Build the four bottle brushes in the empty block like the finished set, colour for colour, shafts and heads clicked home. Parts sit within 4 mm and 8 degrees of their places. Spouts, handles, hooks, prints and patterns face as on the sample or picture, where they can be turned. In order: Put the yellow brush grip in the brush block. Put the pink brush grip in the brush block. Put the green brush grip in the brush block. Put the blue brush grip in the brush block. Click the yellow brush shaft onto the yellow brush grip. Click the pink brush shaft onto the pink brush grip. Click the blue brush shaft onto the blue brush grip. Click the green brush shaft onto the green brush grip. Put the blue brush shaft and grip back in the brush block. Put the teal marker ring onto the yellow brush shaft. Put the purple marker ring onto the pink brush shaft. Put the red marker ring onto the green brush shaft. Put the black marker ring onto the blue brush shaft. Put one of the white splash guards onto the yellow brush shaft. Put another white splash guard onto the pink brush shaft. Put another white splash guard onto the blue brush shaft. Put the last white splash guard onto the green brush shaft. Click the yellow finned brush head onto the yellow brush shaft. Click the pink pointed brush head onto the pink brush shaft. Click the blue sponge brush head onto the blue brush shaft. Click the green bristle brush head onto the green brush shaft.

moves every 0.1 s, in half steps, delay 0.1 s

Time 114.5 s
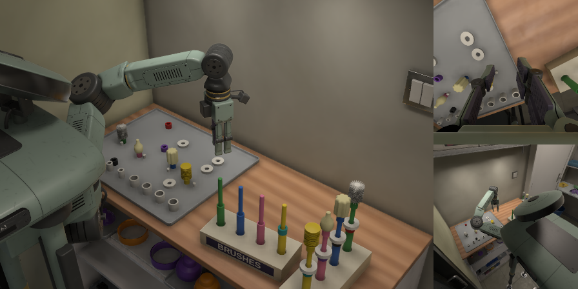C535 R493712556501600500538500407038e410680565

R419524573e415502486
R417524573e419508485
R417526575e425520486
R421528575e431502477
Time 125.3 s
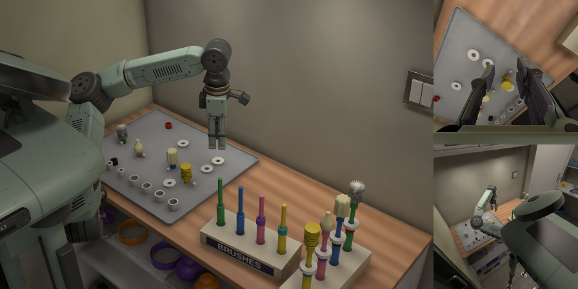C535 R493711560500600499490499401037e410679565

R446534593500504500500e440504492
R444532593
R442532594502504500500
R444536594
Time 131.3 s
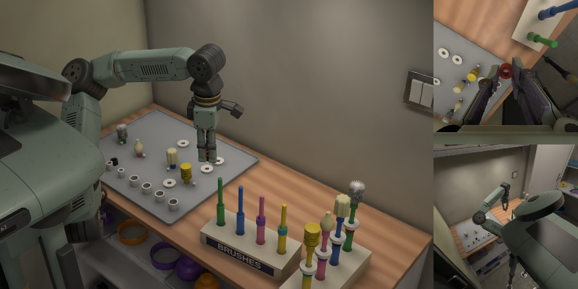C535 R490697522500600501483501401021e410665558

R532482415e577496494
R523494437
R512502464
R506504483
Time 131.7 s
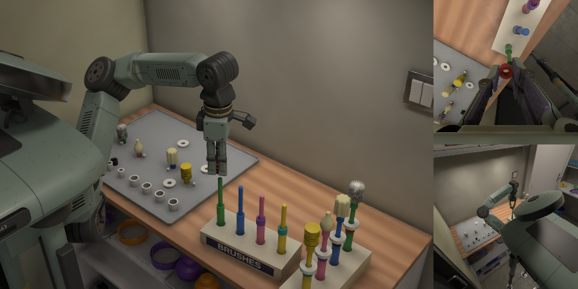C535 R495695506499600501483500401021e426664556

hold
hold
hold
R500510502
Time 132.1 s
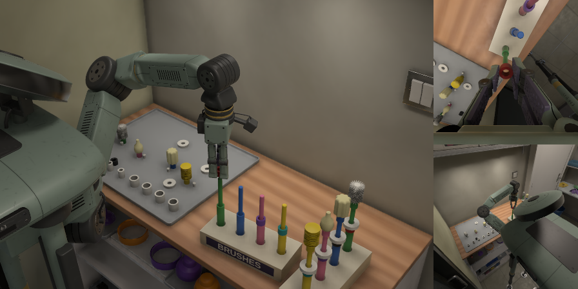C535 R496695504500600500483500401021e427663555

R500518502
R500524502
R500524502
R500530500
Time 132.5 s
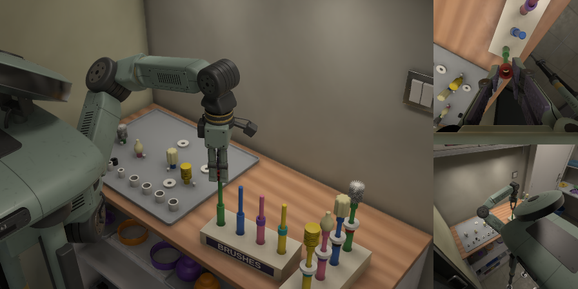C535 R496699505500600500483500401021e427664556

R500538500
R500554500
R500564502
R500566500
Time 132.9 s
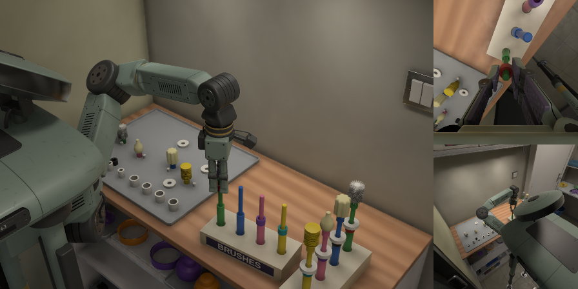C535 R496708505500600500483500401021e426667558

R500556500
R500542500e505528513
R500526500e509530514
R500514500e508520510
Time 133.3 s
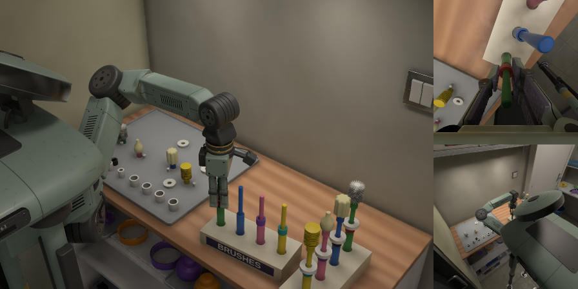C535 R496719505500600500483500401021e427672561

hold
hold
hold
R500504500500500500516
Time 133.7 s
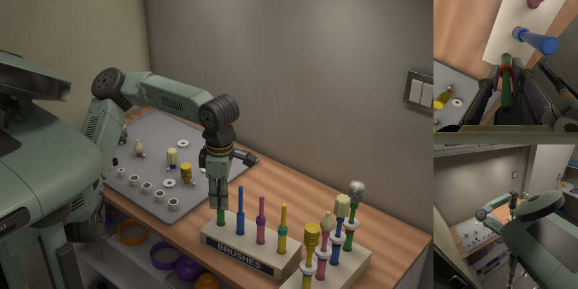C535 R496719505500600500483500401021e428675562

hold
hold
hold
hold
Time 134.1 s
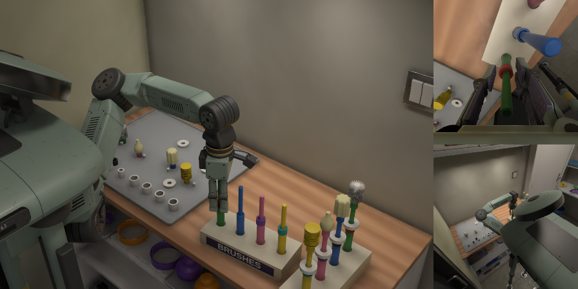C535 R496720505500600500483500401037e428675562

hold
R500490500
R500478500
R500454500
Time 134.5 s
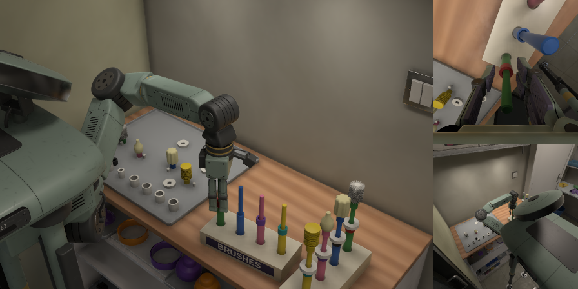C535 R496719505500600500483500401037e428675562

R500430500
R497412504
R490404508500498500500
R477420522500494500500
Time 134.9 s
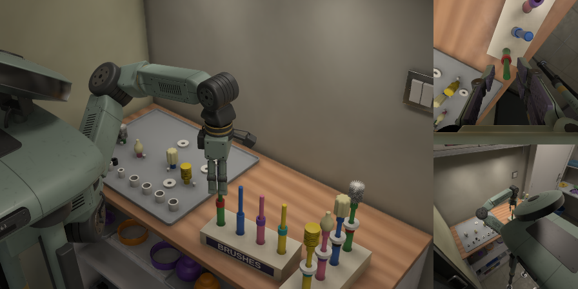C535 R495704505500600500483500401037e427669559

R461446541500490500500
R447480560500482500500
R435510574500474500500
R430530581502466502500
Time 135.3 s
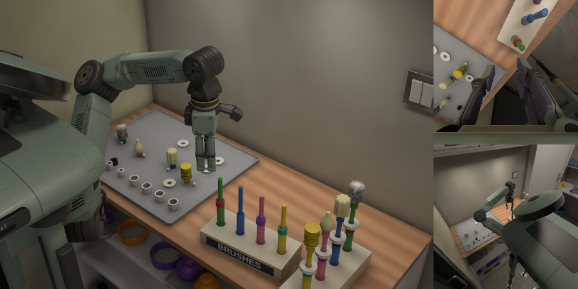C535 R485695517501600500496500400037e413669560

R432540582502464502500
R434544582500462502500
R437542579500460500500e400528489
R442540574502460500500e399508473
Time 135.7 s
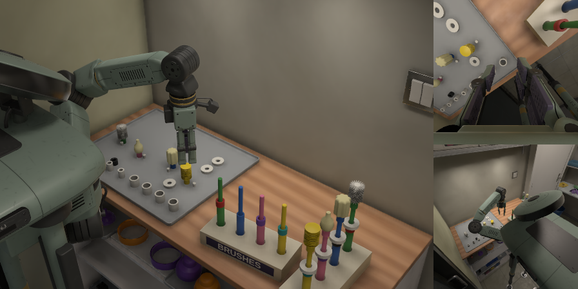C535 R471704534500600499522499403037e392677561

R442540572502460500500e408510471
R445538568500462502500
R445538566500460500500
R443538568500460500500e428510464
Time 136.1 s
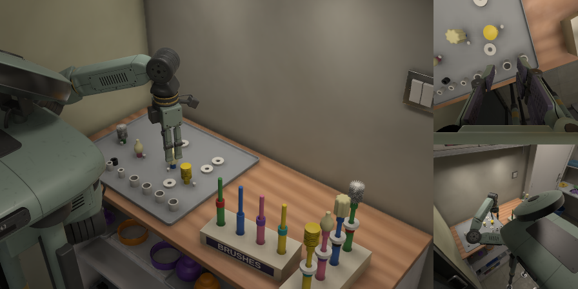C535 R461711547500600499546499411037e378679557

R439536565502460500500e428494452
R439536565502460500500e438500456
R435540566502460500500
R431540565500460500500
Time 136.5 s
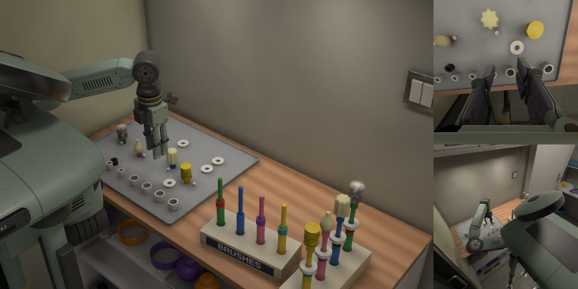C535 R449719561500600500570500428037e364681550

R423542564500460500500
R419544563502462500500
R414544562502466502500
R415542554500472502500e454508454
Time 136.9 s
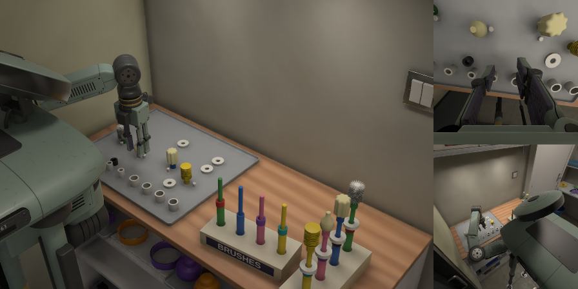C535 R433728575500600500587500451037e352687543

R419540544500476500500e463492451
R431532535502482500500e470494459
R450522522502490500500
R475512511502496500500
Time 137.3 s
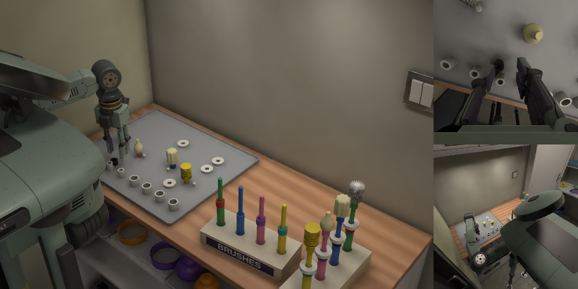C535 R417736583500600500594500465037e344688534

hold
R498500502
hold
hold
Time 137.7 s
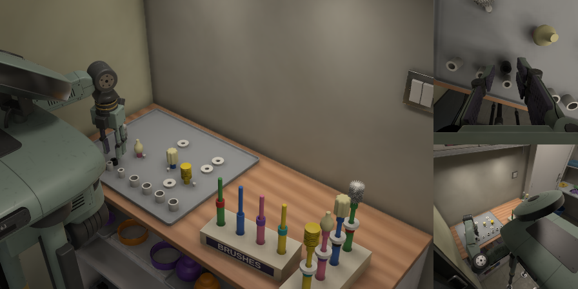C535 R415737585500600500594500466037e342689532

R500514498
R500530498
R500538498
R500536500
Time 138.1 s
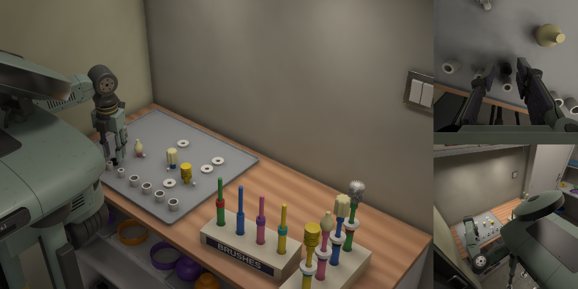C535 R415741584500600500594500466037e342690532

R498522500
hold
R500500500
hold
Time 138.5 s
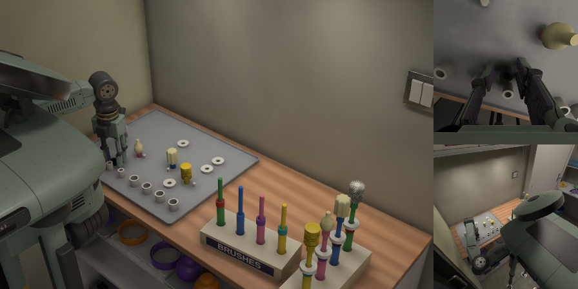C535 R415745584500600500594500466037e341693532

R500500500500500500481
R500500500
hold
hold
